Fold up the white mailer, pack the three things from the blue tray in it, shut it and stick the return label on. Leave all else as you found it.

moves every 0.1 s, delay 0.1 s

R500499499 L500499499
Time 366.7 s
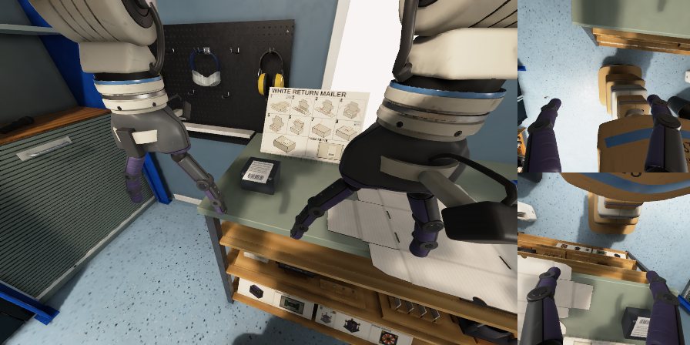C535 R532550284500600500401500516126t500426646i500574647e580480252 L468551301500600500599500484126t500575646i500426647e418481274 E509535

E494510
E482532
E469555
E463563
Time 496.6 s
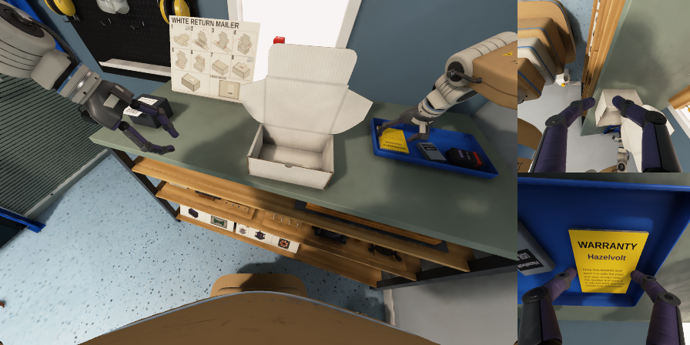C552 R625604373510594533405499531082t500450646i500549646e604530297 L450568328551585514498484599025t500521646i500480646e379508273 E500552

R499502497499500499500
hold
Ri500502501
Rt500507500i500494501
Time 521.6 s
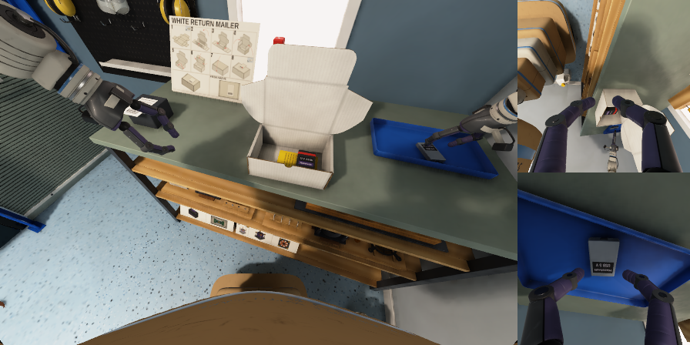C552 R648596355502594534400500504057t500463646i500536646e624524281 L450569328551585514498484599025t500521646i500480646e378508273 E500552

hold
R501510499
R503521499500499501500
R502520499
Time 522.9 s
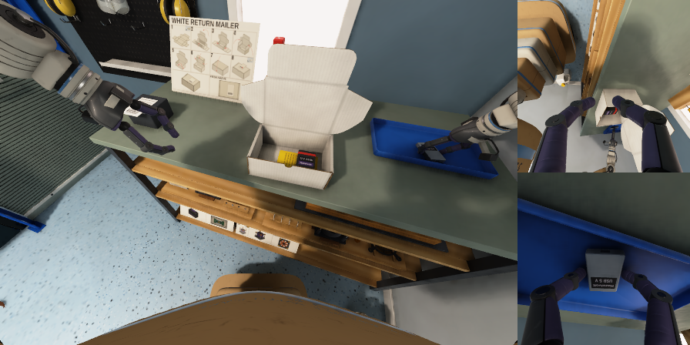C552 R649605355501594534400500503051t500466646i500534646e624530281 L450569328551585514498484599025t500521646i500480646e378508273 E500552

Rt500505500i500495500
Rt500503499i500495499
Rt500509498i500485497
Rt500515496i500476493
Rt500517495i500475492
Rt500519495i500475492
R499496498
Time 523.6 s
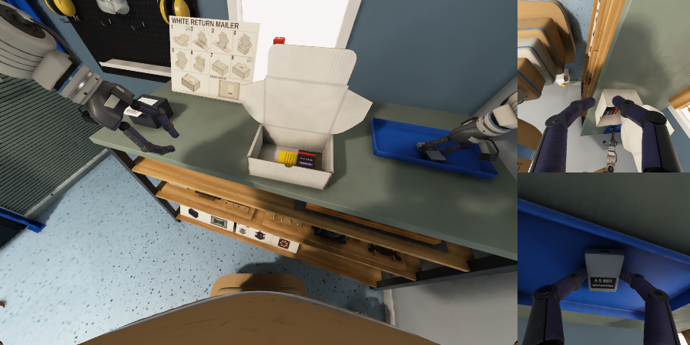C552 R649605355501594534400500503044t500469646i500530646e624530281 L450569328551585514498484599025t500521646i500480646e378508273 E500552

R499485498
R496472498t500518495
R486467494500496500500
R474470490500493500500
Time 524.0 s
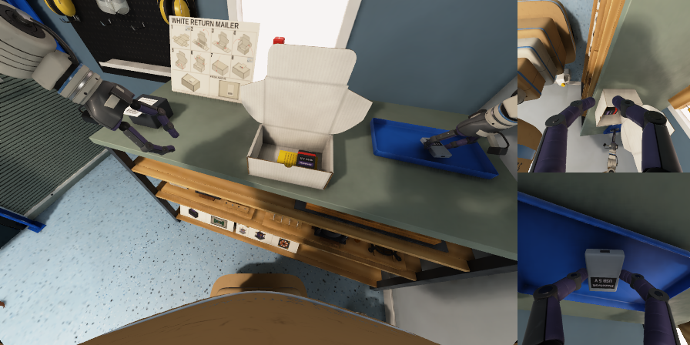C552 R647598355500594534400500503044t500469646i500530646e624527281 L450569328551585514498484599025t500521646i500480646e378508273 E500552

R464478486500490500500
R456485484500487500500
R453489483500487500500
R453490484499487500500e504493490
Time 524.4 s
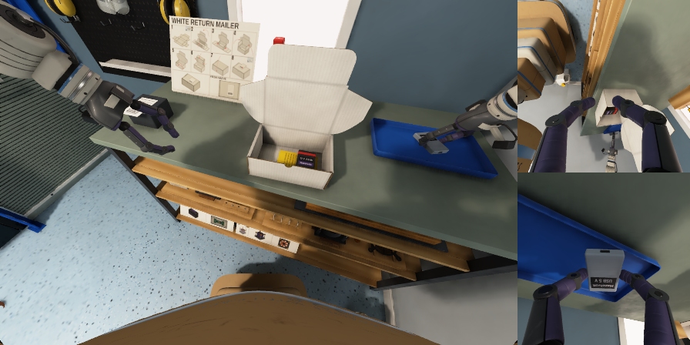C552 R631589349496594535401500486044t500469646i500530646e630521272 L450569328551585514499484599025t500521646i500480646e378508273 E500552

R452490484499486501500
R451490483499486501500
R452490483500486501500
R453490484500487501500
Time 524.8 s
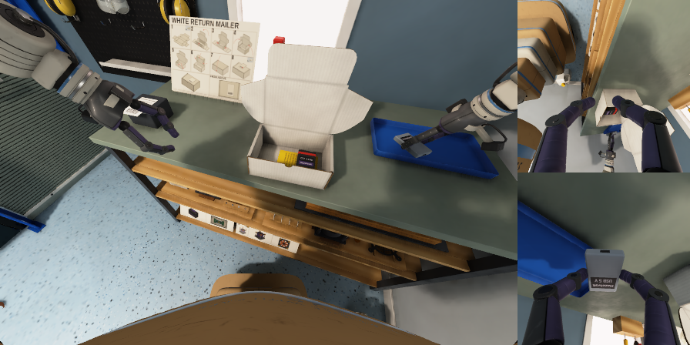C552 R611585343489594533406501467044t500469646i500530646e632519268 L450568328551585514498484599025t500521646i500480646e378508273 E500552

R452489484499486501500
R453489484499486501500e491486506
R453490484499486501500e490484506
R452490484500486501500e488487510
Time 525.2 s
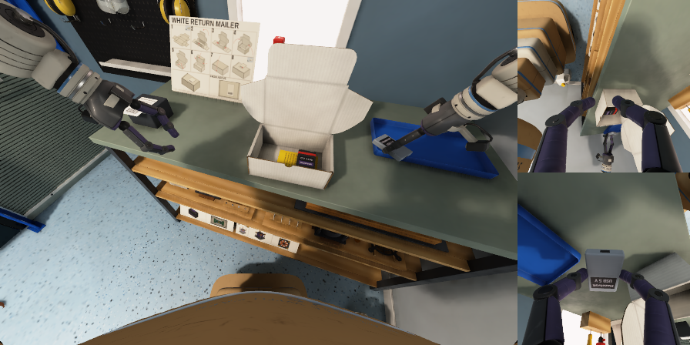C552 R591581336483594530414501449044t500469646i500530646e630516268 L450568328551585514498484599025t500521646i500480646e378508273 E500552

R452492489500486501500e484490516
R451494496499485501500e479489521
R450496503499484501500
R452498509500484501500
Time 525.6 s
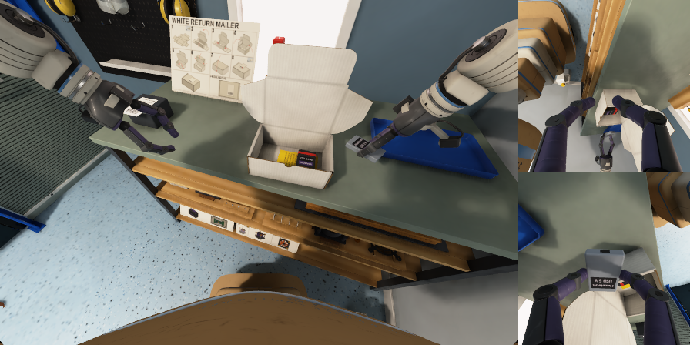C552 R570579333477594525427500431044t500469646i500530646e624510274 L450568328551585514498484599025t500521646i500480646e379508273 E500552

R451499512500484501500
R452499513500484500500
R453499513500484500500
R453499513501484501500
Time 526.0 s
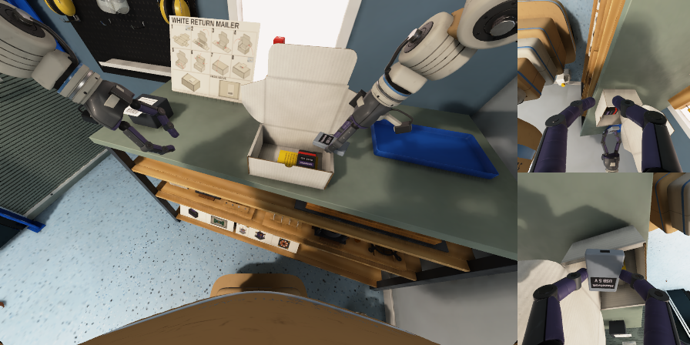C552 R548579338472594518446500416044t500469646i500530646e610507286 L450568328551585514498484599025t500521646i500480646e379508273 E500552

R454499513501485501500
R455500513501485501500
R459500512501486501500
R469499509501489500500
